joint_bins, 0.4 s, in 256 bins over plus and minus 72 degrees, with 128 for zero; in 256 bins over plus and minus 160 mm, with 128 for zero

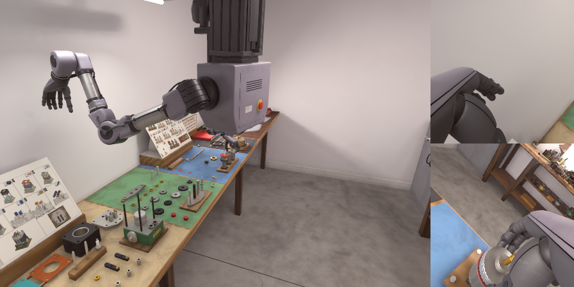R joints 25 24 48 -3 -103 136, 384 -576 908, 1 0 -100, -88 -47 -1, 49, tips 14 14 124, 23 78 125, 5 78 125, -12 43 55, -28 40 51. L joints 56 26 96 27 -114 3, 592 425 1370, 0 0 -100, -100 0 0, 96, tips 15 12 123, 26 -105 124, 5 -106 125, -16 -106 122, -40 -102 103. Torso joints 789. Base. Camera -589 918 1618, 56 -75 -35, -80 -60 0

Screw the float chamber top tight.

139 129 111 136 128 145 92 128 128 128 128 128 128 128 128 128 128 128 128 128 128 128 128 128 128 128 128 128 255 128 128 128 128 128 128 128 128 128 128 128 128 128 128 128 128 128 128 128
